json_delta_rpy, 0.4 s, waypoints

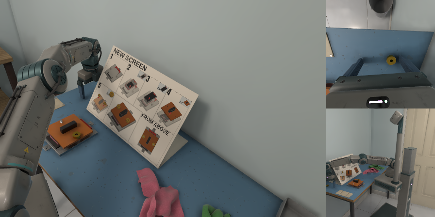R 468 592 18, 0 1 -100, 93 36 0, 106. Camera 171 -240 673, 52 56 -64, 80 -57 15

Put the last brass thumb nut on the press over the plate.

{"arm": {"position": {"x": 0.0, "y": 0.2, "z": 0.3}, "rotation": {"roll": -0.3, "pitch": -0.4, "yaw": -0.5}, "grip": 0.60}}
